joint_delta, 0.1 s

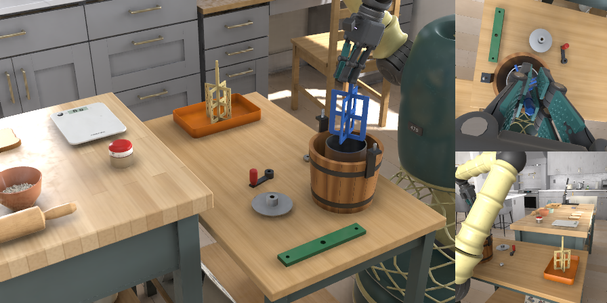R joints 150 21 72 109 124 80 85, 556 75 377, 35 -5 -94, -12 -99 1, 11. Torso joints 405. Camera 1530 1201 1010, -42 -76 -50, -87 50 -2

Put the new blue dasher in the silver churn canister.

R497500496510494491507490
